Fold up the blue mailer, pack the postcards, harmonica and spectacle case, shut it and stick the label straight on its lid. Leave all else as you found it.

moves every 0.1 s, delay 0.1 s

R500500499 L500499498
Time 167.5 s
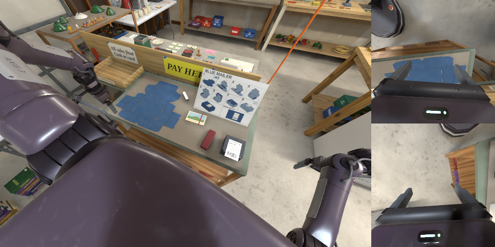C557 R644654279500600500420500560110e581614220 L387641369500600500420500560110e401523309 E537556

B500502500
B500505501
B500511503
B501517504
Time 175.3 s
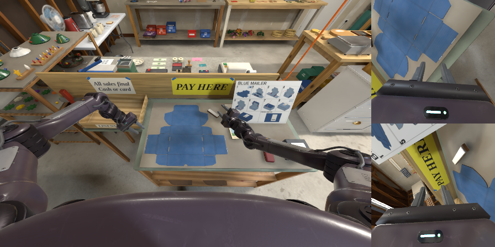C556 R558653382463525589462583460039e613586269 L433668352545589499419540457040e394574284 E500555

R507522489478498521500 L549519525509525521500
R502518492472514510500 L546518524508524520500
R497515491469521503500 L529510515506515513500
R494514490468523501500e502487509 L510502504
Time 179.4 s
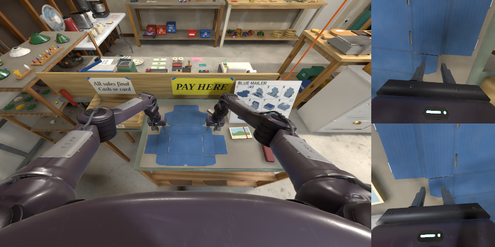C556 R544687364490599500401490501039e571585299 L457687364510599500401510501040e432581302 E500555

L501499497
R498503498500500501500 L502503498
R496507498 L503507498
R495505498 L504505498
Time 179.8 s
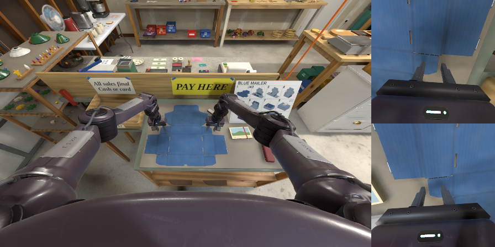C556 R543688364489599500401489501039e567586300 L458689365510599500401510501040e436582302 E500555

R494501497 L505501497
R493499497 L507499496
R492497496 L507498495
R492491497 L506491496
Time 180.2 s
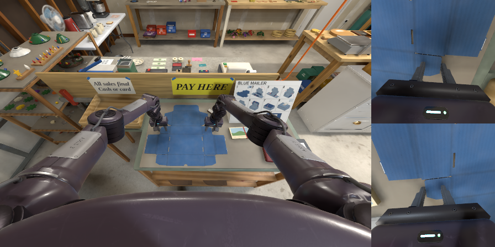C556 R542690365490599500401490501040e564586300 L460690365510600500400510501041e438582302 E500555

R492483497 L508483496
R489476497 L511477496
R486474496 L514475496
R481476497500499503500 L519476496500500497500
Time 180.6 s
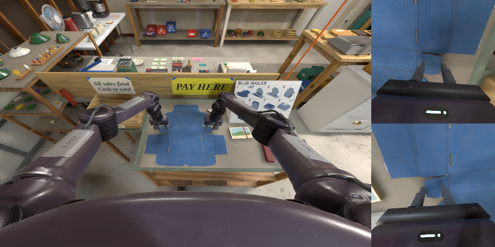C556 R540682364491600500400491501041e572584300 L461683365509600500400509500041e431578302 E500555

R478478497500499504500 L522478497500500495500e499490504
R473481498500500507500 L526481497499500493500
R472486498500500509500 L529485497499501491500
R470492498500500510500 L531492497500501491500
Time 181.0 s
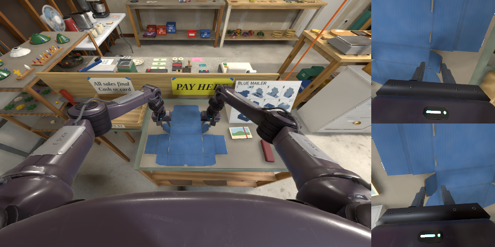C556 R533674365486599500401486501040e572582301 L469674365513599500401513500041e429575304 E500555

R469499498500500510500 L531499497500500491500
R470508498500500510500 L530509497500500490500
R474518498500500510500 L526518497500500489500
R481526498500500509500 L518527497499500491500
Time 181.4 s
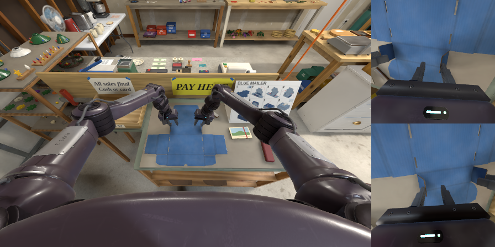C555 R518673365470596500404470500039e567585301 L484673365528596500404528501040e434579304 E500555

R485526498500500508500 L515525499500500492500
R492520498 L509519498501500495500
R496514496 L504514496
R498506496 L501507496
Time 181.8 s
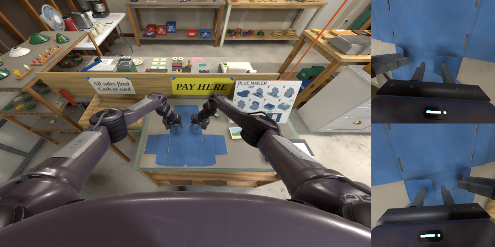C556 R513684364462593499407462501039e558587300 L489683364537593500407537501040e441583301 E500555

R499498495 L500499496
R499484496500500501500 L500485496
R500470497 L500471497
R501462497 L499462497
